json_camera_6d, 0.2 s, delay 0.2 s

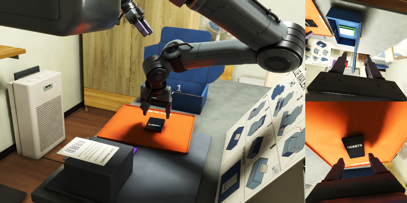R 15 39 970, 3 66 75, -98 -14 16, 73. L -24 -328 1271, 61 79 8, 33 -34 88, 55. Base. Camera 1403, 7 -92 -38
{"right": {"position": [0.015, 0.039, 0.970], "rotation": [-0.211, 0.742, -0.636, -0.977, -0.140, 0.161], "gripper": 0.073}, "left": {"position": [-0.024, -0.328, 1.271], "rotation": [-0.718, 0.515, 0.468, 0.328, -0.342, 0.881], "gripper": 0.055}, "base": [0.000, 0.000, 0.000]}

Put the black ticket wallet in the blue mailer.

{"right": {"position": [0.012, 0.064, 0.983], "rotation": [-0.203, 0.743, -0.637, -0.979, -0.137, 0.152], "gripper": 0.073}, "left": {"position": [-0.024, -0.328, 1.271], "rotation": [-0.718, 0.515, 0.468, 0.328, -0.342, 0.881], "gripper": 0.055}, "base": [0.000, 0.000, 0.000]}
